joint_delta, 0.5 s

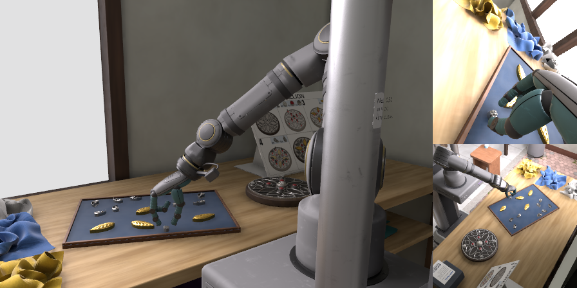R joints 58 44 67 126 -22 15 -45, 426 116 33, 1 2 -100, 50 86 2, 11, tips 13 23 104, 13 56 105, 6 37 62. Torso joints 505. Base. Camera -282 471 373, 80 -56 -21, -57 -82 0

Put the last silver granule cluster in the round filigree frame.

R479515471494490484496500t500500500m500500500 B500500500
